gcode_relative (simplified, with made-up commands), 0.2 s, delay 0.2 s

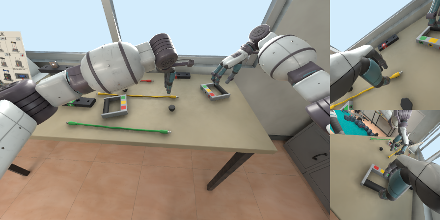R 855 -351 66, -2 12 -99, -22 97 12, 55, tips 21 20 153, 30 95 155, 6 96 155. L 798 -41 69, 0 -1 -100, -100 7 0, 30, tips 21 -33 153, 30 -84 154, 6 -83 154. Base. Camera 257 -2 440, 71 -2 -71, -3 -100 0

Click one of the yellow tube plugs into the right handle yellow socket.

T1 G91 G1 X0.0 Y0.0 Z0.0 A0.0 B0.0 C0.0 S84.1
T1 M100 (thumb) 0.9 -4.0 0.0
T1 M100 (index) 0.0 3.4 0.0
T1 M100 (middle) 0.0 3.4 0.0
T2 G91 G1 X-1.9 Y-8.0 Z-19.0 A0.0 B0.0 C-0.8 S10.8
T2 M100 (thumb) 1.6 -17.5 -4.5
T2 M100 (index) -0.5 10.0 -2.5
T2 M100 (middle) -0.3 4.6 -1.5
